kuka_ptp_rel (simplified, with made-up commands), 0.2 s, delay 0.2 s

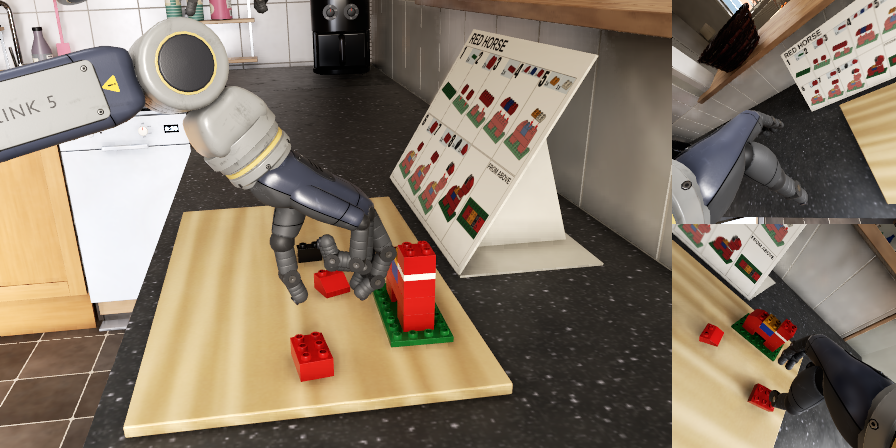R joints 89 62 -84 100 51 -64 20, 473 -422 989, 0 0 -100, 98 -17 0, 42, tips 15 19 124, 24 75 125, 6 75 125, -10 40 66, -22 40 59. L joints 37 92 -60 96 64 -98 51, 535 146 1219, 0 0 -100, -100 0 0, 96, tips 15 12 123, 21 -106 124, 4 -106 125, -13 -107 122, -28 -104 102. Torso joints 660. Base. Camera 286 -906 1253, 35 86 -36, 92 -39 -3

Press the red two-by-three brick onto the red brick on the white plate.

R: PTP_REL {A1 0.93, A2 -0.43, A3 -0.59, A4 0.24, A5 -0.08, A6 0.37, A7 -0.62}
R: GRIP(41.6)
L: PTP_REL {A1 0.00, A2 0.03, A3 0.02, A4 0.06, A5 0.02, A6 -0.05, A7 0.05}
